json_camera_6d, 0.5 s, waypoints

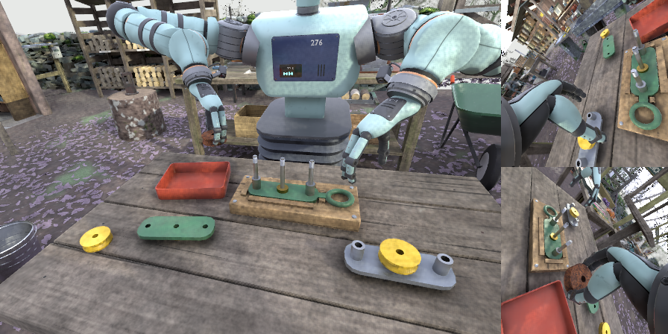R -81 -71 578, 0 89 45, 46 40 -80, 44, tips 13 10 104, 19 66 105, 3 67 106. L 193 -1 426, 6 86 51, 86 -31 41, 72, tips 13 3 105, 18 -82 105, 3 -82 105. Base. Camera 377, -7 -86 -50
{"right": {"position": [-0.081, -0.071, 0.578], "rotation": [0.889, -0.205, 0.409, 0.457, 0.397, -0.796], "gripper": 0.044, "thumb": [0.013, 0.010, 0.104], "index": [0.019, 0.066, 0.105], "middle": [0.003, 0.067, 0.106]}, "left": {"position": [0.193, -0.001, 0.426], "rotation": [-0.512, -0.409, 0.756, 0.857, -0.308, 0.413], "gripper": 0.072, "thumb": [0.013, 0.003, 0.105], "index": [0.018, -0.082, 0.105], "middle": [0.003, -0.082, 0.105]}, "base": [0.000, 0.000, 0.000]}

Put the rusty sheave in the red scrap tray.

{"right": {"position": [-0.141, -0.043, 0.627], "rotation": [0.703, -0.302, 0.644, 0.711, 0.285, -0.643], "gripper": 0.029, "thumb": [0.014, 0.032, 0.101], "index": [0.017, 0.052, 0.102], "middle": [0.004, 0.057, 0.103]}, "left": {"position": [0.207, 0.021, 0.387], "rotation": [-0.780, -0.269, 0.565, 0.622, -0.429, 0.655], "gripper": 0.073, "thumb": [0.013, 0.003, 0.105], "index": [0.018, -0.082, 0.105], "middle": [0.003, -0.082, 0.106]}, "base": [0.000, 0.000, 0.000]}
